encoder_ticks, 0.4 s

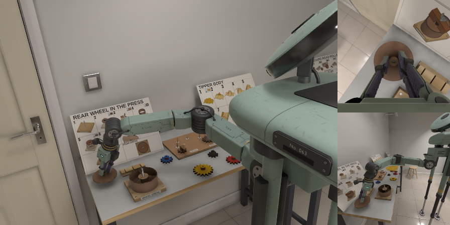R joints -2 99 -93 75 -97 71 42, 779 448 67, 32 25 -91, 61 -79 0, 23. Torso joints 619. Base. Camera -300 536 743, 86 -34 -38, -40 -91 -8
2030,3169,991,2902,949,2854,2521,23,619,0,0,2048

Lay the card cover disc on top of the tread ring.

2150,3239,1051,3088,995,2907,2593,18,619,0,0,2048
